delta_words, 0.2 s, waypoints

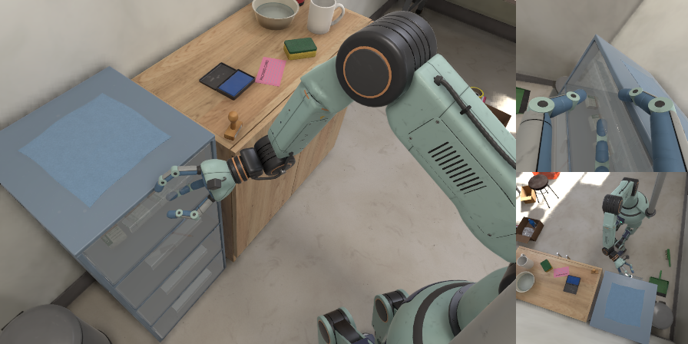R -167 676 401, -91 26 -32, -37 -15 92, 54, tips 0 -34 147, 31 17 146, -31 18 146. Camera 1524, 3 82 58, 100 -4 0

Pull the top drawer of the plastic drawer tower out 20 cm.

R left 5 tipaway 0 close 8t500505500i496498500m504498500
